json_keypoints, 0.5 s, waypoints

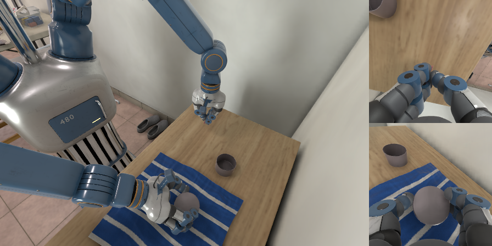R 675 19 61, 58 58 -57, 77 -62 16, 53, tips 0 -39 116, 15 31 116, -15 43 117. L 544 291 84, 2 -3 -100, -91 -42 0, 0, tips 0 7 115, 16 -7 119, -16 -7 119. Camera 785 -110 538, -45 52 -73, 76 65 0
{"right": {"points": [605.0, -49.9, 129.9, 646.9, 42.0, 55.3, 703.3, -3.6, 67.0], "thumb": [0.0, -39.0, 116.3], "index": [15.3, 31.3, 116.0], "middle": [-15.2, 42.8, 117.4]}, "left": {"points": [542.1, 295.0, 204.0, 535.3, 287.1, 84.0, 553.4, 295.5, 84.1], "thumb": [0.0, 7.3, 115.3], "index": [15.7, -7.4, 119.4], "middle": [-16.1, -7.1, 119.2]}}

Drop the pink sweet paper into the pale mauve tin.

{"right": {"points": [605.2, -49.8, 129.7, 652.8, 37.4, 56.3, 697.6, 1.2, 65.5], "thumb": [0.0, -32.0, 114.7], "index": [15.3, 31.4, 115.9], "middle": [-13.8, 31.1, 115.5]}, "left": {"points": [626.6, 251.7, 205.2, 631.0, 228.5, 87.1, 647.7, 239.6, 87.2], "thumb": [0.0, 1.8, 111.8], "index": [14.9, -3.8, 117.7], "middle": [-15.4, -3.3, 117.7]}}
